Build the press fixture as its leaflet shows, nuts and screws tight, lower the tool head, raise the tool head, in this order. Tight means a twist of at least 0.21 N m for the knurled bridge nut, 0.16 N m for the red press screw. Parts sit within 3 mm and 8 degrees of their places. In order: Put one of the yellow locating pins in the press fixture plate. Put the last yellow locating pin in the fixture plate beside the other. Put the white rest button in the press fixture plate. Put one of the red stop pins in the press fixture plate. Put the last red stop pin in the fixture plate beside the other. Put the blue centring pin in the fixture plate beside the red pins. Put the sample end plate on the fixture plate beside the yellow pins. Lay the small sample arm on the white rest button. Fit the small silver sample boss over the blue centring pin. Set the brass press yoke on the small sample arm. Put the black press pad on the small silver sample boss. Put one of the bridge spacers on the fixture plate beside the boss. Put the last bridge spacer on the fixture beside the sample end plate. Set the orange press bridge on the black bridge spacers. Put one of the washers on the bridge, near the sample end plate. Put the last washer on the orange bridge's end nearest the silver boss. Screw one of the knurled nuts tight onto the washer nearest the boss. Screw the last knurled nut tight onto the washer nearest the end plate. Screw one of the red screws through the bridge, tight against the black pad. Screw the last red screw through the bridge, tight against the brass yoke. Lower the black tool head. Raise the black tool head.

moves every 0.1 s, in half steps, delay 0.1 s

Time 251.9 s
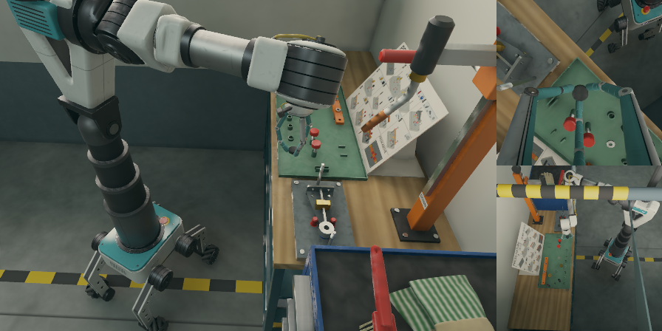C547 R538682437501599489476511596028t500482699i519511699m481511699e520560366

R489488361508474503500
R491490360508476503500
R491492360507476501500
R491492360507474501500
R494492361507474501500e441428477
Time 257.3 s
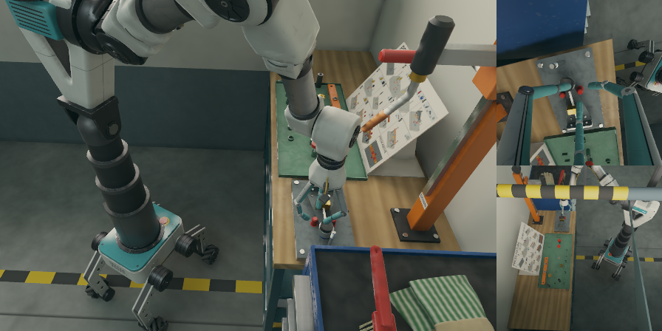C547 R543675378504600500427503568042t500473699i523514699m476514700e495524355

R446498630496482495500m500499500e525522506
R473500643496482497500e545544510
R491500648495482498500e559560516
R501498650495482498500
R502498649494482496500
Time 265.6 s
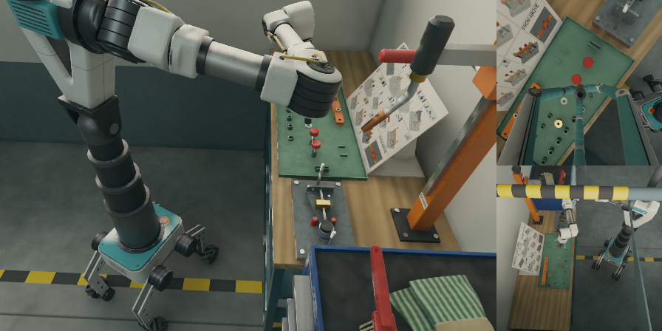C547 R551662466523596484403522494018t500487699i513508699m485509699e529585386

R493474359498496501500
R491472360
R491472360499496503500
R491472360t500515495i479488491
R492476358
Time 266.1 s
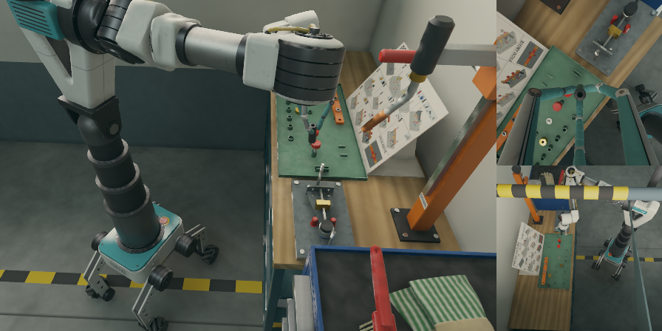C547 R550657437523596484403521491018t500487699i513508699m485509699e518558362

R492478358500498500500
R492482358500496500500e401394432
R492486358e400410439
R492490358500496500500e402424447
R492494358e403432455
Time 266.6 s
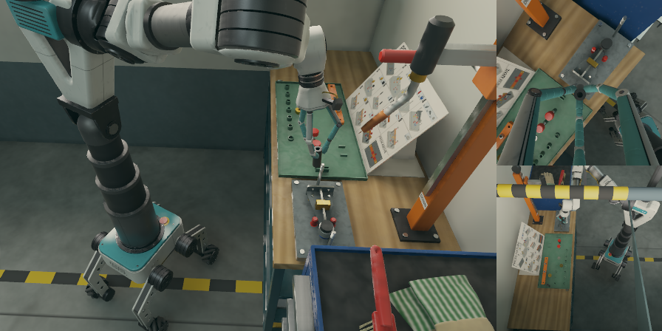C547 R549655407523596485403521489018t500487699i513509699m485509699e497536348

R492496358500496500500e407442462
R492496358e411452467
R495496359498496501500i479487491m522487491e421460473
R502496360e430468478
R511496369e447476485
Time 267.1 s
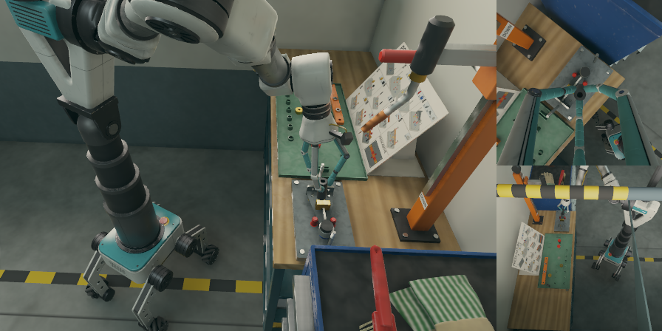C547 R549654378523596485403521486018t500487699i513509699m485509699e478525341

R519496382499498498500
R522498407
R520500435499498498500
R512502461
R507502481
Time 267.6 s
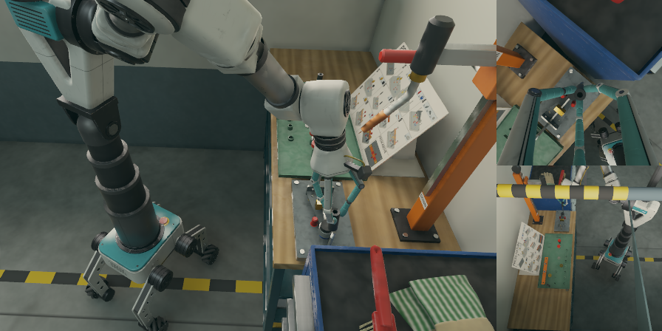C547 R553655359523596486403521485018t500487699i513509699m485509699e473523340

R501502493
R500502500t500514496m523487491
R499500503
hold
hold
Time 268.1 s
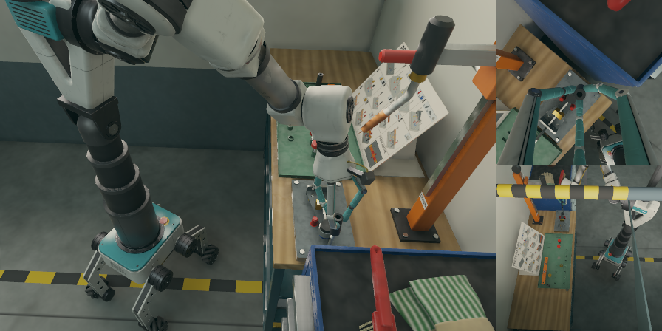C547 R553656358524596485403521485018t500487699i513508699m486509699e473523340

hold
hold
R498498505
R499498507
hold
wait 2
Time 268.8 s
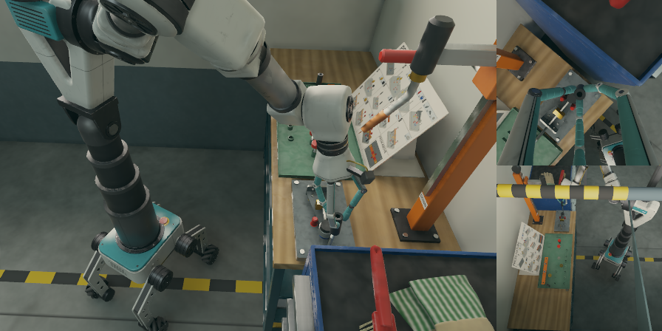C547 R553656359524596485403521485018t500487699i513508699m486509699e474523340

hold
R504498500504498509500
R512498501508498516500
R512502501508500516500
R506504504
R499506503i478488490m521487491
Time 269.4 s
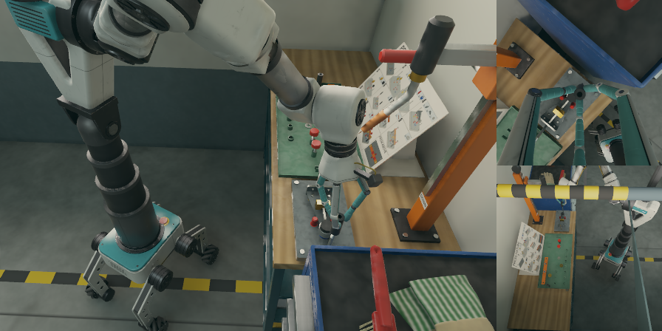C547 R555657359517598489402515485018t500487699i514508699m486509699e477523342

R499504503
R498502501
R498502501
hold
hold
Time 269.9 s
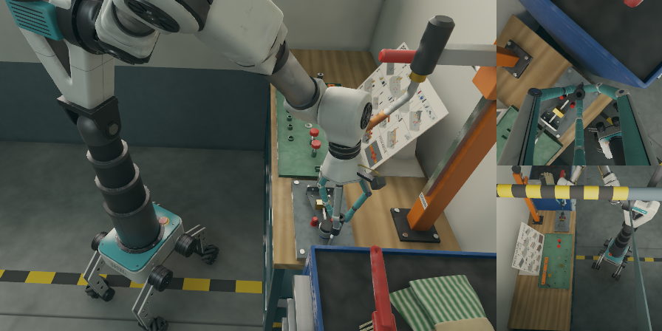C547 R555658359516598489402514485018t500486700i513507698m485509699e478524342

R496492502
R497484504
R499484503
R499486503
Ri480488492
hold
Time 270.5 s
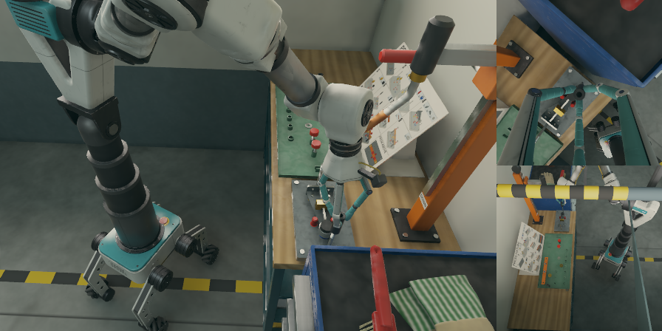C547 R555656359516598489402514485018t500486700i513508699m485509699e477523342

hold
hold
hold
R496500500501500497500
R493502499499500494500
hold
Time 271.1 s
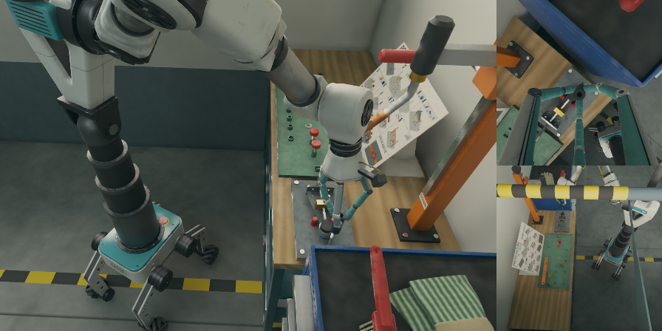C547 R555656359517598489402515485018t500486700i513508699m485509699e477523342

hold
hold
hold
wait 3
R497496499503500501500
R498498496504500503500
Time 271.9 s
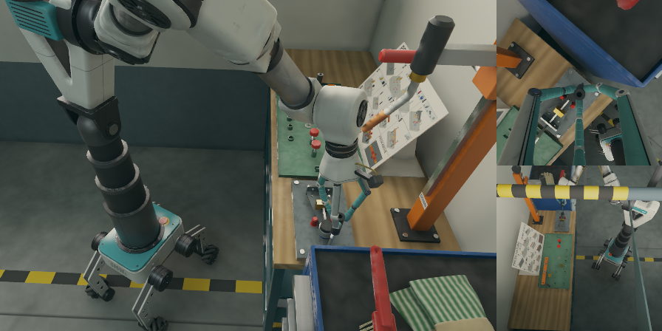C547 R554656359518598489402516485018t500486700i513508699m485509699e476522342

R498500496
R497504499
R498506501
R499506503
hold
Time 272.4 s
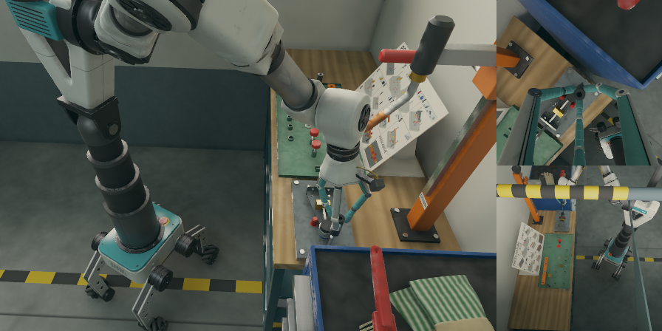C547 R554657358517598491402515485018t500486700i513508699m485509699e477523342

hold
hold
R496498502
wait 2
R498512501
R499528503
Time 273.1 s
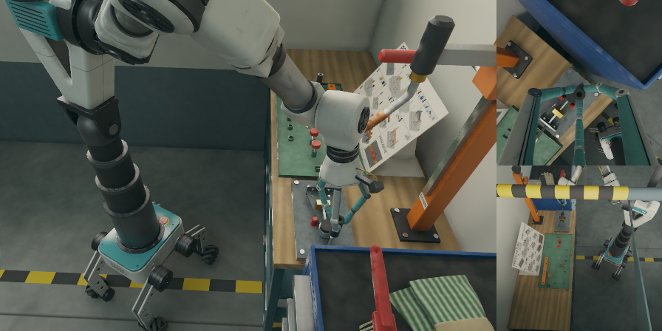C547 R554658358517598490402515486018t500486700i513508699m485509699e477524342

R499546503
R499554503e535540494
R496560502
R496562502
R498562501
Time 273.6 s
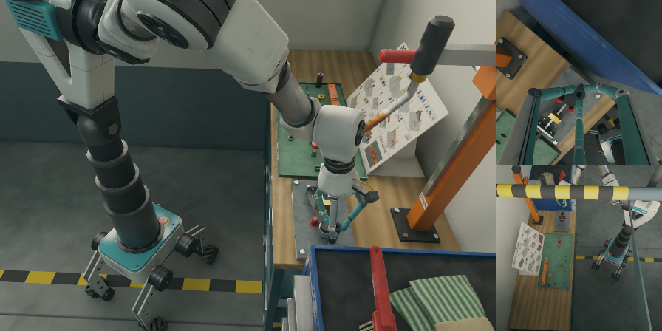C547 R554669358517598491402515486018t500486700i513508699m485509699e483530341

R498560501
R498552501
R498542501e526538499
R498526501
hold
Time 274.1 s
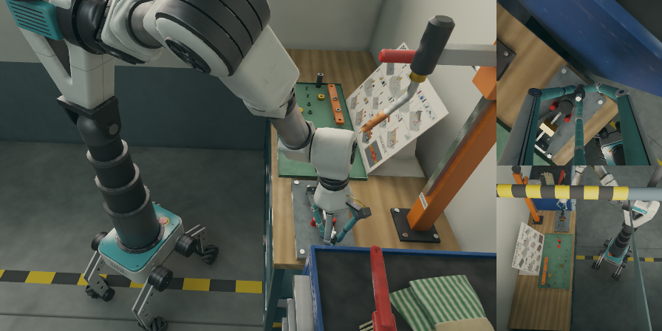C547 R555680358517598491402515486018t500486700i513508699m485509699e489537341

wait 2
Rt500512496i485491493m516490493
Rt500504499i495497498m506497498
R498496501t500499500i501500500m499500500
R496492502t500499500i501501500m499501500
R496478502t500498500i502501500m499501500
R494462505t500498500i502501500m499501500
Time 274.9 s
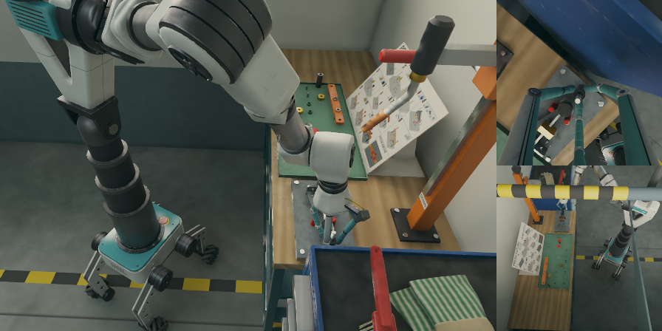C547 R555681358517598490402515486022t500484700i515509699m483510700e488537341

R480448523t500493500i505502500m496502500
R462444547501500502500t500492500i505503501m495503500e475470499
R443456576502500504500m497502500e481480498
R434470600503500505500m499500500e493494499
R448482618503500505500i501500500e516508506
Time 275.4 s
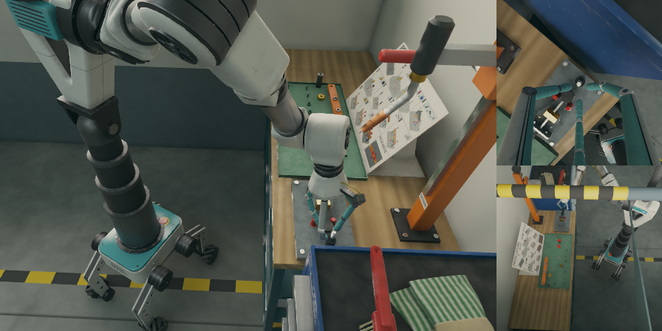C547 R548672366516598491402515486036t500476700i520512700m479513700e483531340

R467486631503500505500e539522512
R486488639503500505500e559532521
R496486641504500505500e566540526
R499486642504500505500e570546531
R503486641503500505500e574554534
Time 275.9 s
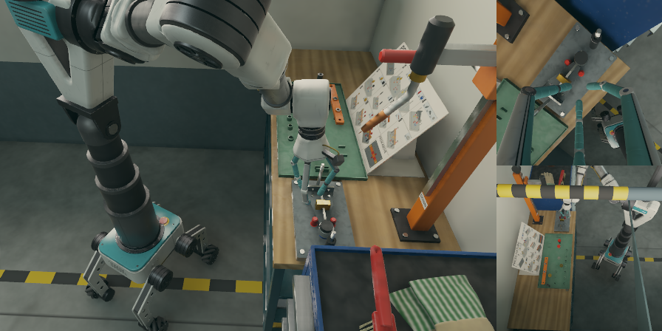C547 R543669393513599493402512486036t500475700i521512700m479512700e493537344

R503486642503500505500e578564538
R508488642503498505500e581572544
R512488642
R516490641504500503500
R520490639504500505500
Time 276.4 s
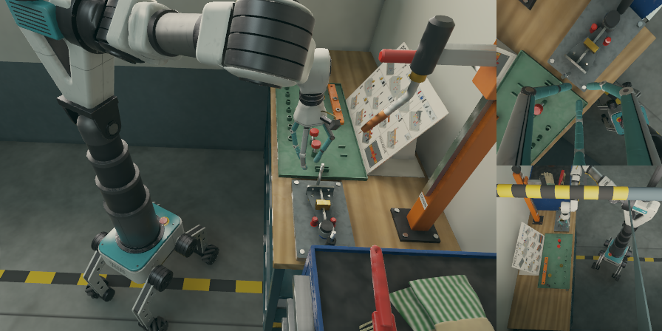C547 R545667422509599495401508485036t500475700i521512700m479512700e509551353

R522492640
R524492639503500505500
R526492638503500505500
R526492638
R525492636504500503500
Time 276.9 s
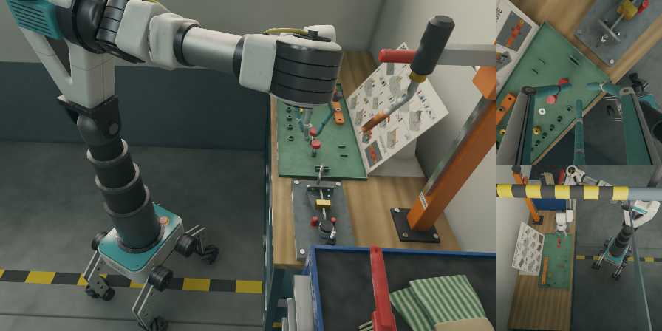C547 R550666451505600497401505486036t500475700i521512700m479512700e523570370

R523492637504500503500
R525492636504500503500
R525492636504500503500
R524492635504500503500e522564625
R521492623502500504500
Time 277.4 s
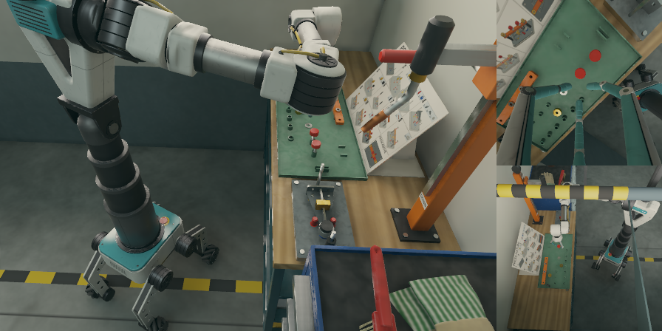C547 R556665480502600499401502486036t500475700i521512700m479512700e531588395

R518492609
R514492582503500501500
R510494557
R504494531
R500496513
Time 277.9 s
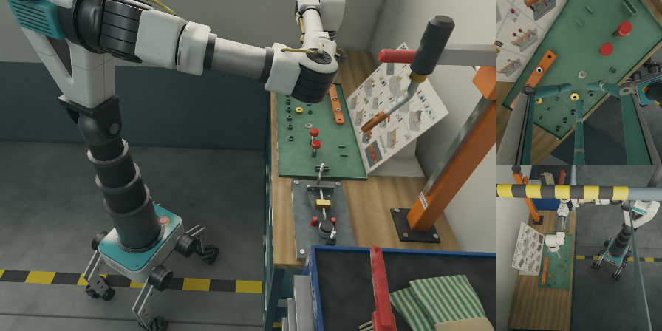C547 R560664499500600500401500486036t500475700i521512700m479512700e532594412

hold
hold
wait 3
R496498497
R496496495
hold
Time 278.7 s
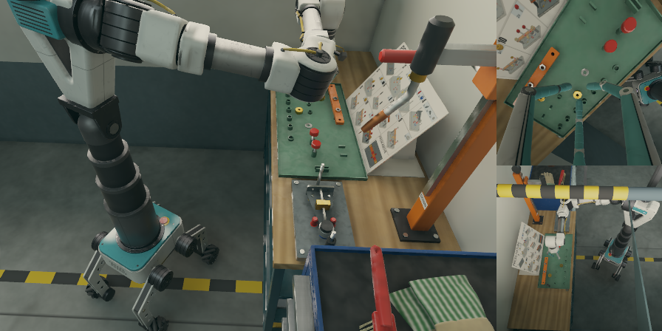C547 R560664500500600500401500486036t500475700i521512700m479512700e532594412

hold
hold
R497498499
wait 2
B507496508
B518488521
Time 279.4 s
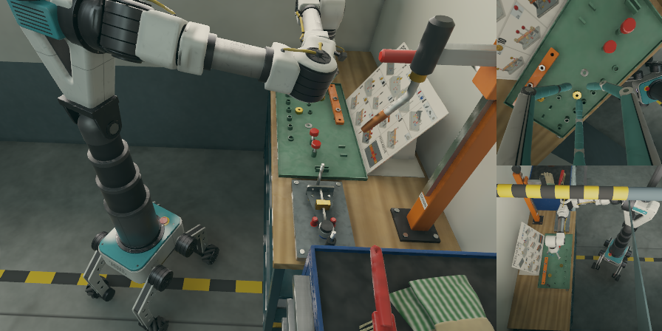C547 R560664501501600500401501485036t500475700i521512700m479512700e533594413

B526482531
B526481531
B518487521
hold
hold
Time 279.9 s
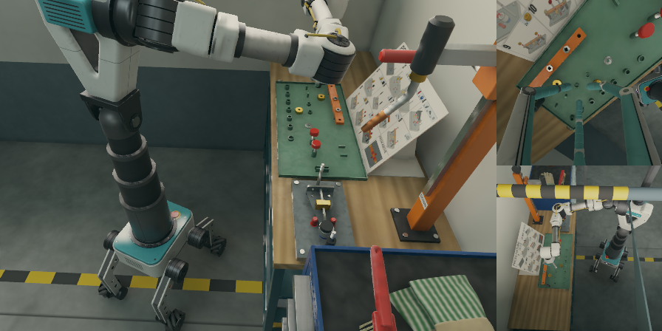C547 R567665521500600500403500477036t500475700i521512700m479512700e546594431

hold
hold
hold
hold
hold
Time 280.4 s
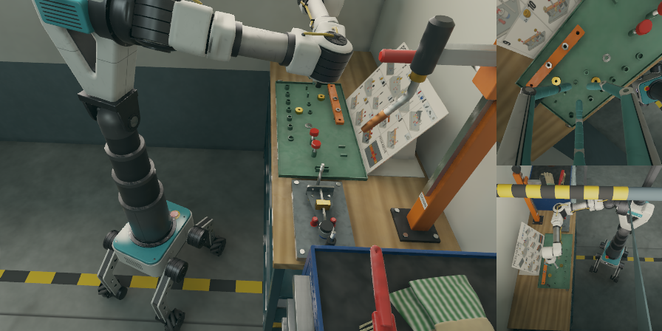C547 R565664521501600500403501477036t500475700i521512700m479512700e545594431

hold
hold
hold
hold
R498484505t500499500i501501500m499501500
R502474514
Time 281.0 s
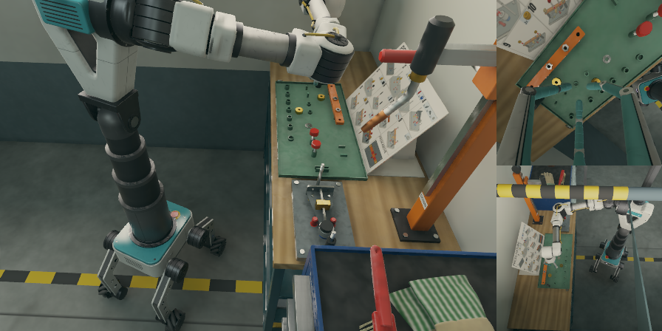C547 R565664521500600500403500477036t500475700i521512700m479512700e545594431

R513484545500502496500
R522504578499506494500
R531526607498508492500
R534534623498508490500
R538536630499508489500
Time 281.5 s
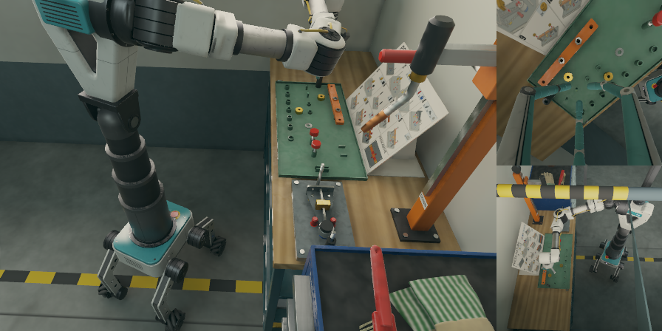C547 R571665537503600499402503481038t500474700i522513700m478513700e541597449

R538536630498508487500
R534538619499508489500
R527540600499506489500
R517538565
R509536533501502493500
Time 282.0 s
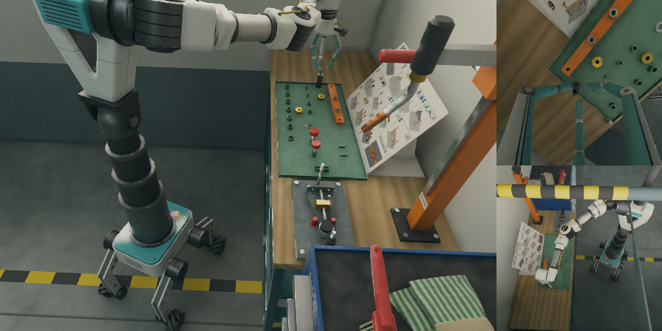C547 R578674560508600497401508485038t500474700i522513700m478513700e526597481

R504524509
hold
hold
hold
hold
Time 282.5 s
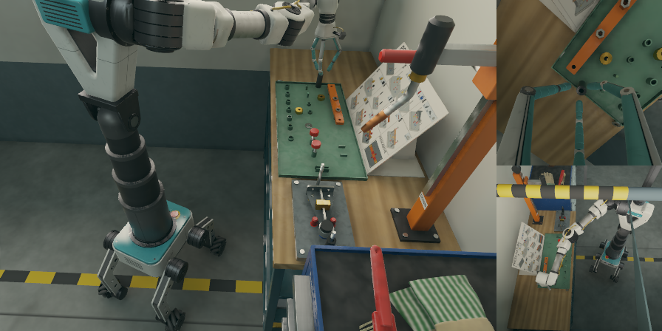C547 R579678562510599498401509486038t500474700i522513700m478513700e523598484

R492514497
R489530496501500497500
R489540496
R494536496
R495522498
hold
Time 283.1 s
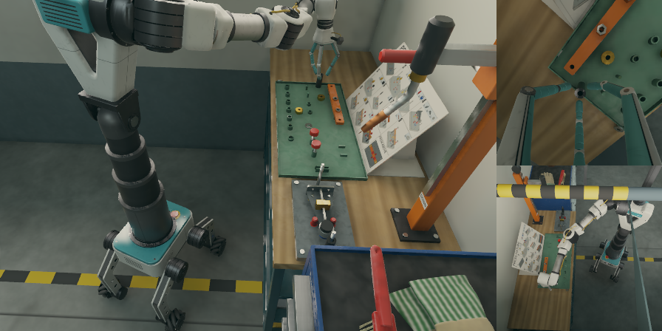C547 R578684562511599498402510486038t500474700i522513700m478513700e522601485

hold
R496498495
hold
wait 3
R493494494
hold
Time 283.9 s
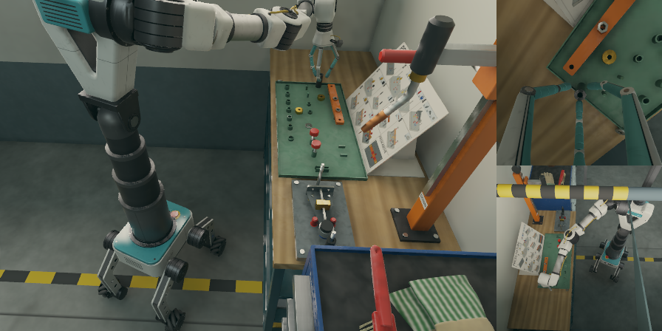C547 R579685562511599498402511486038t500474700i522513700m478513700e522601485

hold
hold
R496496495
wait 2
Rt500506500i495497500m505497500
hold
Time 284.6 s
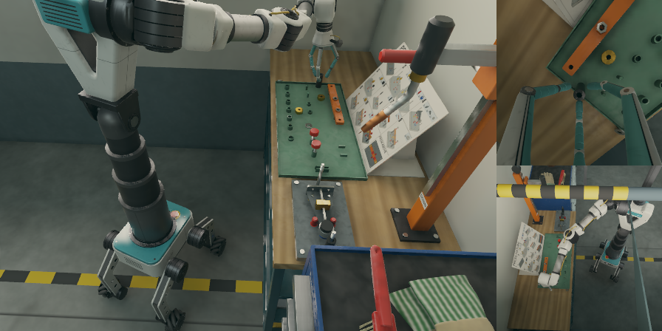C547 R578685562511599498402511486038t500475700i522513700m478513700e522601484

Rt500506500
Rt500506500i495497500m505497500
Rt500506500i495497500m505497500
Rt500506500i495497500
Rt500502499i498499499m503498499
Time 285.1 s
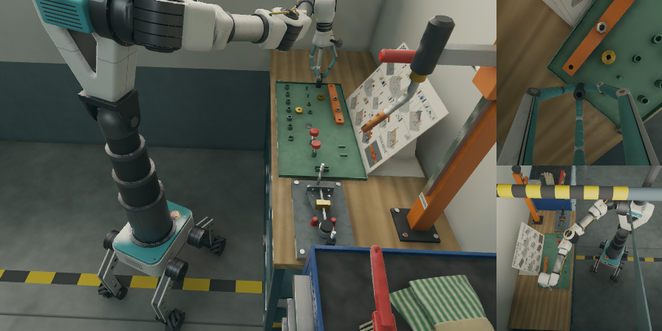C547 R578685562511599498402511486021t500484700i515509700m484509700e522601484

Rt500508497i490494496m511494496
Rt500514494i483490492m519489492
Rt500517493i478488490m522487490
Rt500514495i482490493m519489493
Rt500510497i486491495m515491494
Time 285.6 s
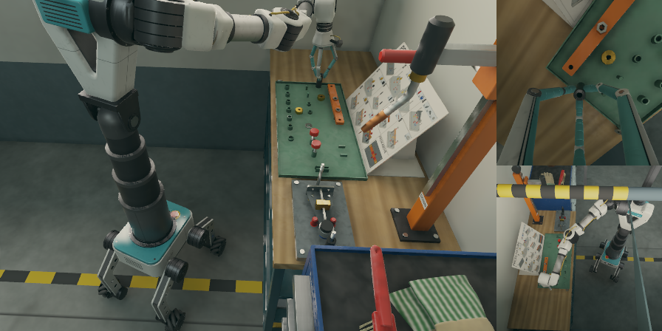C547 R578685562511599498402511486018t500487699i513508699m485509699e522601484

R496484495m516491494
R496466495
R491446482e533482467
R483428459e555486430
R474428426t500512497i484491494e573494388
